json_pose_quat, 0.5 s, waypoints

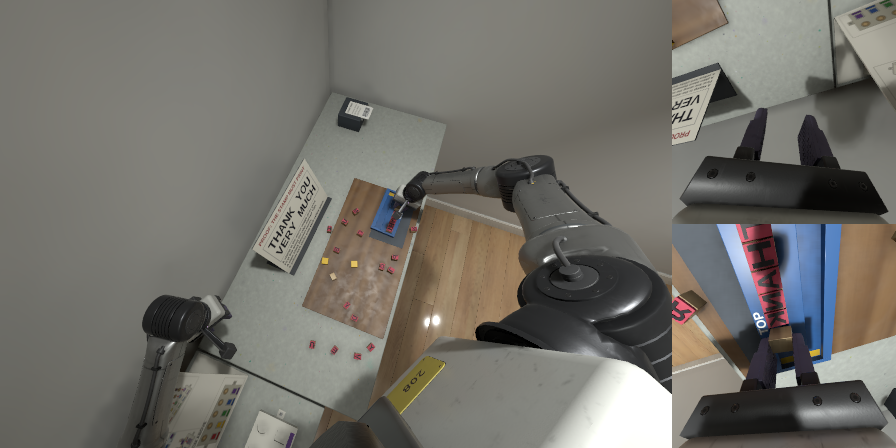R 372 -513 62, 14 7 -99, 89 43 16, 23. L 400 190 298, 0 0 -100, 0 100 0, 40. Base. Head -40 69. Camera 203 -36 966, 28 -23 -93, -64 -77 0
{"right": {"position": [0.372, -0.513, 0.062], "rotation": [0.040, 0.531, 0.844, 0.067], "gripper": 0.023}, "left": {"position": [0.400, 0.190, 0.298], "rotation": [0.000, -0.001, 1.000, 0.001], "gripper": 0.040}, "base": [0.000, 0.000, 0.000], "head": [-0.694, 1.199]}

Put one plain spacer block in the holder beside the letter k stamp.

{"right": {"position": [0.371, -0.512, 0.048], "rotation": [0.041, 0.532, 0.844, 0.064], "gripper": 0.000}, "left": {"rotation": [0.000, 0.000, 1.000, 0.000]}}
